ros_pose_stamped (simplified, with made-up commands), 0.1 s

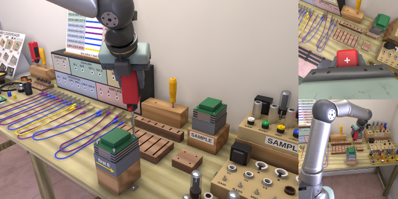R 486 -306 304, 43 25 -87, 49 -87 0, 42. Camera 22 -727 539, 72 56 -41, 61 -79 -3
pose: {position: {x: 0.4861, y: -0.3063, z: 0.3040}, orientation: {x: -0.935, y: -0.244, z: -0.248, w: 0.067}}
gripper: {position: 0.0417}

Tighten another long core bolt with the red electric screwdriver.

pose: {position: {x: 0.4862, y: -0.3063, z: 0.2991}, orientation: {x: -0.938, y: -0.234, z: -0.246, w: 0.064}}
gripper: {position: 0.0317}
